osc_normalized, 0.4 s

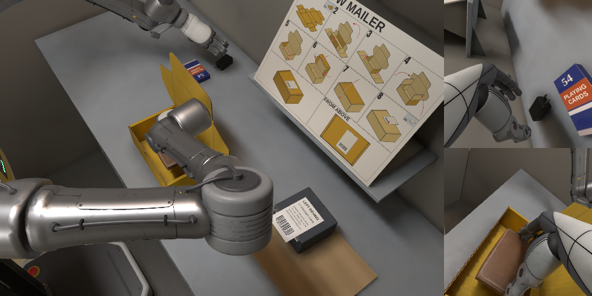R 495 -42 905, 0 0 -100, 3 100 0, 104, tips 8 -14 132, 25 109 136, 7 106 136, -11 105 132. L 825 250 881, 58 13 -81, -22 97 -1, 58, tips 13 -14 134, 25 -89 135, 7 -88 135, -11 -89 132. Base. Camera 258 -652 1772, 32 49 -81, 82 -57 -2

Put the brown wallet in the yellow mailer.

[0.020, 0.031, -0.283, 0.000, 0.000, 0.000, -0.75, 0.000, 0.000, 0.000, 0.000, 0.000, 0.000, 0.000, 0.000, 0.000, 0.000, 0.000, 0.000, 0.002, 0.001, -0.002, 0.000, 0.000, 0.000, -0.12, 0.000, 0.000, 0.000, 0.000, 0.000, 0.000, 0.000, 0.000, 0.000, 0.000, 0.000, 0.000, 0.000, 0.000, 0.000]
